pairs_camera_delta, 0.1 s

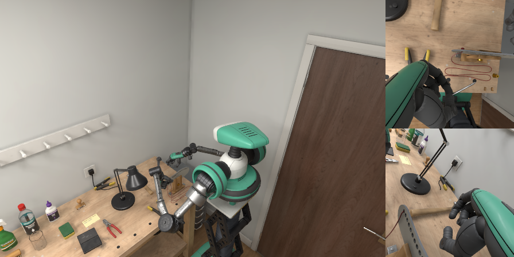R -159 287 1800, -33 86 39, -94 -29 -17, 6, tips 18 31 107, 18 62 108, 6 43 74, -10 41 66, -21 39 59. L -146 372 1639, 77 40 50, 64 -45 -63, 0, tips 18 -39 106, 19 -51 108, 7 -45 63, -10 -42 56, -22 -42 51. Base. Camera 1406, 3 -85 -52

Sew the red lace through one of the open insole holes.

R: position x=-10 y=+14 z=+2 rotation rx=+1.8 ry=-6.7 rz=-5.6 grip=+1 thumb thumb_x=+0 thumb_y=+0 thumb_z=+0 index index_x=+0 index_y=+0 index_z=+0 middle middle_x=+0 middle_y=+0 middle_z=+0 ring ring_x=+0 ring_y=+0 ring_z=+0 little little_x=+0 little_y=+0 little_z=-1 | L: position x=+11 y=+11 z=+1 rotation rx=-0.9 ry=-3.4 rz=-8.3 thumb thumb_x=+2 thumb_y=-15 thumb_z=-10 index index_x=+3 index_y=+15 index_z=-11 middle middle_x=+0 middle_y=+0 middle_z=+0 ring ring_x=+0 ring_y=+0 ring_z=+1 little little_x=+0 little_y=+0 little_z=+0 | base forward=+0 left=+0 turn_left=+0.0
